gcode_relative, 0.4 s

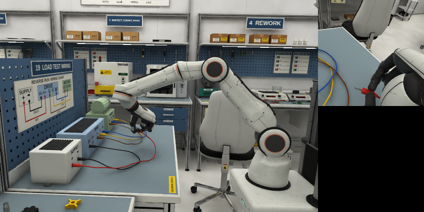R 612 -307 82, 16 -30 -94, -86 -51 2, 0, tips 25 53 154, 27 78 156, 9 64 89, -14 61 79, -31 59 72. Base. Camera 492 923 467, 2 -98 -19, -100 -2 2

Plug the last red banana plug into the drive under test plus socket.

G91 G1 X36.4 Y27.6 Z-0.2 A0.4 B0.4 C17.0 S0.0
